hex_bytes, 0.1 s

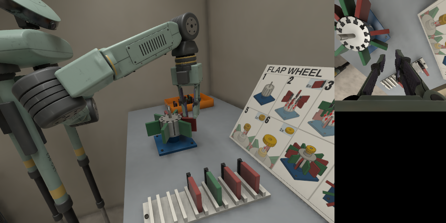R 52 185 493, 0 100 0, 91 0 -42, 25. Base. Camera 349, -5 34 94, 99 14 0

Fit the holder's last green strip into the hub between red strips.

69C8978188037FD6FCCA6800800800
